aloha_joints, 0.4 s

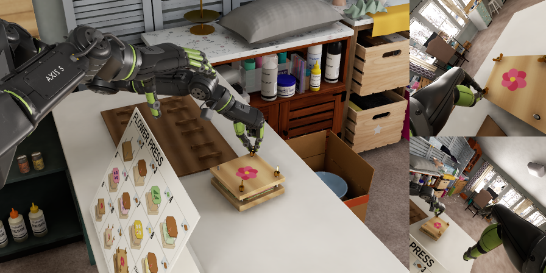R joints 139 58 -114 129 73 -44 56, 450 -118 417, 36 21 -91, 78 46 42, 96, tips 15 -12 123, 21 106 124, 4 107 125, -13 107 122, -28 105 102. L joints 50 28 -49 75 35 -55 19, 650 182 73, 13 2 -99, -96 27 -12, 0, tips 15 -42 124, 17 -55 126, 6 -45 63, -10 -43 56, -22 -41 51. Torso joints 451. Base. Camera 409 -984 870, 8 84 -54, 99 -12 -4
[0.868, 0.495, -0.849, 1.303, 0.612, -0.959, 0.328, 0.00, 0.015, -0.042, 0.124, 0.017, -0.055, 0.126, 0.006, -0.045, 0.063, -0.010, -0.043, 0.056, -0.022, -0.041, 0.051, 2.423, 1.021, -1.986, 2.255, 1.280, -0.760, 0.978, 1.00, 0.015, -0.012, 0.123, 0.021, 0.106, 0.124, 0.004, 0.107, 0.125, -0.013, 0.107, 0.122, -0.028, 0.105, 0.102, 0.451, 0.000, 0.000, 0.000]

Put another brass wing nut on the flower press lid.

[0.864, 0.493, -0.850, 1.296, 0.611, -0.952, 0.326, 0.01, 0.019, -0.056, 0.119, 0.018, -0.041, 0.121, 0.006, -0.045, 0.062, -0.010, -0.043, 0.056, -0.021, -0.041, 0.052, 2.422, 1.020, -1.987, 2.253, 1.280, -0.759, 0.977, 1.00, 0.014, -0.012, 0.123, 0.021, 0.106, 0.124, 0.004, 0.106, 0.125, -0.013, 0.107, 0.122, -0.029, 0.105, 0.102, 0.451, 0.000, 0.000, 0.000]
